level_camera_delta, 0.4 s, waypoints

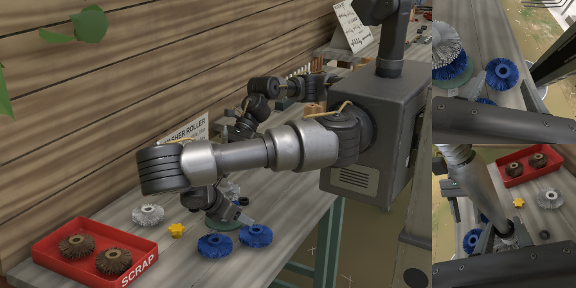R 26 716 1460, -48 65 -59, -78 0 63, 34. L 73 807 1317, 62 64 45, 59 0 -81, 66. Camera 914, 0 41 91, 100 0 0

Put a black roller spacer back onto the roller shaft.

R500552500500500500466
